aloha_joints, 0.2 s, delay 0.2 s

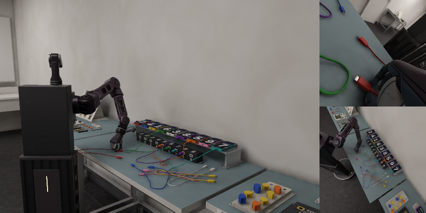R joints 112 17 144 127 40 34 -52, 170 -322 -2, 0 0 -100, -87 49 0, 8, tips 14 25 90, 15 53 92, 5 36 62, -8 34 56, -18 33 50. Torso joints 648. Base. Camera -1469 -525 569, 99 -4 -17, -4 -100 1
[1.963, 0.302, 2.509, 2.218, 0.691, 0.585, -0.915, 0.10, 0.014, 0.025, 0.090, 0.015, 0.053, 0.092, 0.005, 0.036, 0.062, -0.008, 0.034, 0.056, -0.018, 0.033, 0.050, 0.648, 0.000, 0.000, 0.000]

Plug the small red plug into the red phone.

[1.963, 0.302, 2.509, 2.218, 0.691, 0.585, -0.915, 0.00, 0.014, 0.029, 0.090, 0.015, 0.045, 0.092, 0.005, 0.036, 0.062, -0.008, 0.034, 0.056, -0.018, 0.033, 0.049, 0.648, 0.000, 0.000, 0.000]
